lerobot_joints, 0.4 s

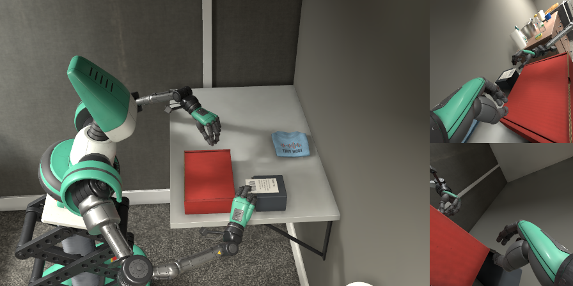R joints 60 56 -56 90 20 46 50, 620 -127 83, 46 86 -24, 12 21 97, 26, tips 15 27 124, 23 67 125, 6 68 125, -10 40 66, -22 39 60. L joints 46 62 -12 128 85 -57 -5, 520 143 125, 26 -33 -91, -59 69 -42, 6, tips 15 -36 124, 23 -57 126, 6 -57 125, -9 -40 66, -21 -39 60. Torso joints 104. Base. Camera 376 -1496 1381, 8 79 -61, 100 -10 0
{"right_j1.pos": 59.9, "right_j2.pos": 56.2, "right_j3.pos": -56.4, "right_j4.pos": 90.0, "right_j5.pos": 20.0, "right_j6.pos": 46.1, "right_j7.pos": 49.7, "right_grip.pos": 27, "right_thumb_x.pos": 15.2, "right_thumb_y.pos": 26.5, "right_thumb_z.pos": 124.3, "right_index_x.pos": 23.5, "right_index_y.pos": 67.0, "right_index_z.pos": 125.2, "right_middle_x.pos": 6.4, "right_middle_y.pos": 67.6, "right_middle_z.pos": 125.1, "right_ring_x.pos": -10.1, "right_ring_y.pos": 40.2, "right_ring_z.pos": 66.1, "right_little_x.pos": -21.8, "right_little_y.pos": 38.6, "right_little_z.pos": 59.5, "left_j1.pos": 46.0, "left_j2.pos": 61.7, "left_j3.pos": -12.3, "left_j4.pos": 128.1, "left_j5.pos": 84.9, "left_j6.pos": -56.7, "left_j7.pos": -4.8, "left_grip.pos": 6, "left_thumb_x.pos": 15.3, "left_thumb_y.pos": -36.0, "left_thumb_z.pos": 124.3, "left_index_x.pos": 23.4, "left_index_y.pos": -56.9, "left_index_z.pos": 125.8, "left_middle_x.pos": 6.1, "left_middle_y.pos": -57.4, "left_middle_z.pos": 125.3, "left_ring_x.pos": -9.4, "left_ring_y.pos": -39.8, "left_ring_z.pos": 66.2, "left_little_x.pos": -21.3, "left_little_y.pos": -39.1, "left_little_z.pos": 59.8, "t1.pos": 104.4, "forward.pos": 0.0, "left.pos": 0.0, "turn_left.pos": 0.0}

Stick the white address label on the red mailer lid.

{"right_j1.pos": 59.5, "right_j2.pos": 55.7, "right_j3.pos": -56.2, "right_j4.pos": 90.0, "right_j5.pos": 20.2, "right_j6.pos": 45.9, "right_j7.pos": 49.0, "right_grip.pos": 27, "right_thumb_x.pos": 14.6, "right_thumb_y.pos": 26.3, "right_thumb_z.pos": 123.8, "right_index_x.pos": 23.5, "right_index_y.pos": 67.2, "right_index_z.pos": 125.3, "right_middle_x.pos": 6.4, "right_middle_y.pos": 67.8, "right_middle_z.pos": 125.2, "right_ring_x.pos": -10.1, "right_ring_y.pos": 40.5, "right_ring_z.pos": 66.0, "right_little_x.pos": -21.6, "right_little_y.pos": 38.6, "right_little_z.pos": 59.5, "left_j1.pos": 45.9, "left_j2.pos": 61.7, "left_j3.pos": -12.3, "left_j4.pos": 128.1, "left_j5.pos": 84.9, "left_j6.pos": -56.7, "left_j7.pos": -4.8, "left_grip.pos": 6, "left_thumb_x.pos": 15.4, "left_thumb_y.pos": -35.9, "left_thumb_z.pos": 124.4, "left_index_x.pos": 22.9, "left_index_y.pos": -57.3, "left_index_z.pos": 125.6, "left_middle_x.pos": 6.0, "left_middle_y.pos": -56.9, "left_middle_z.pos": 125.3, "left_ring_x.pos": -9.5, "left_ring_y.pos": -39.8, "left_ring_z.pos": 66.2, "left_little_x.pos": -21.3, "left_little_y.pos": -39.1, "left_little_z.pos": 60.2, "t1.pos": 104.3, "forward.pos": 0.0, "left.pos": 0.0, "turn_left.pos": 0.0}
